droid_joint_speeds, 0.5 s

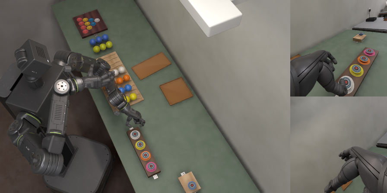R joints 119 29 -68 129 -116 62 -26, 345 112 585, 2 96 -28, 100 -3 -4, 81, tips 13 -10 103, 18 89 104, 3 90 105, -11 90 102, -24 88 86. L joints 12 36 -34 127 13 -73 80, 467 114 106, 17 -47 -87, -94 -34 1, 30, tips 12 -10 91, 13 -68 92, 5 -37 62, -8 -34 55, -18 -32 50. Torso joints 819. Base. Camera 844 -605 1729, -21 48 -85, 94 34 -3

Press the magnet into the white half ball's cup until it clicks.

[0.00, 0.00, 0.00, 0.00, 0.00, 0.00, 0.00, 0.00, 0.000, 0.000, 0.000, 0.000, 0.000, 0.000, 0.000, 0.000, 0.000, 0.000, 0.000, 0.000, 0.000, 0.000, 0.000, 0.10, 0.06, 0.10, -0.07, 0.19, 0.01, -0.09, 0.63, 0.000, 0.000, 0.000, 0.000, 0.000, 0.000, 0.000, 0.000, 0.000, 0.000, 0.000, 0.000, 0.000, 0.000, 0.000, 0.000, 0.000, 0.000, 0.000]
